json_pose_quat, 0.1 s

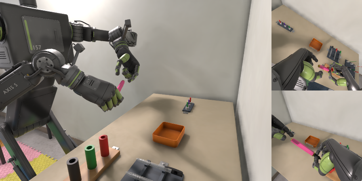R 480 -55 904, -8 55 -83, 99 14 -1, 1, tips 18 34 106, 19 55 108, 7 45 63, -10 42 56, -22 42 51. L 467 47 983, 9 -83 -55, -70 -44 56, 22, tips 15 -21 124, 15 -72 125, 6 -44 74, -10 -40 66, -22 -39 60. Base. Camera 786 -435 1087, -47 84 -27, 88 48 -4
{"right": {"position": [0.480, -0.055, 0.904], "rotation": [0.222, -0.628, -0.721, -0.189], "gripper": 0.001, "thumb": [0.018, 0.034, 0.106], "index": [0.019, 0.055, 0.108], "middle": [0.007, 0.045, 0.063], "ring": [-0.010, 0.042, 0.056], "little": [-0.022, 0.042, 0.051]}, "left": {"position": [0.467, 0.047, 0.983], "rotation": [0.422, 0.822, -0.316, 0.214], "gripper": 0.022, "thumb": [0.015, -0.021, 0.124], "index": [0.015, -0.072, 0.125], "middle": [0.006, -0.044, 0.074], "ring": [-0.010, -0.040, 0.066], "little": [-0.022, -0.039, 0.060]}, "base": [0.000, 0.000, 0.000]}

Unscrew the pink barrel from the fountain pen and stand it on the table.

{"right": {"position": [0.480, -0.055, 0.905], "gripper": 0.000, "thumb": [0.018, 0.038, 0.104], "index": [0.020, 0.049, 0.106], "middle": [0.007, 0.045, 0.062], "ring": [-0.011, 0.042, 0.057], "little": [-0.021, 0.042, 0.051]}, "left": {"position": [0.467, 0.045, 0.978], "rotation": [0.448, 0.840, -0.249, 0.177], "gripper": 0.018, "thumb": [0.015, -0.024, 0.124], "index": [0.015, -0.069, 0.125], "middle": [0.006, -0.043, 0.074], "ring": [-0.010, -0.040, 0.065], "little": [-0.021, -0.039, 0.060]}}
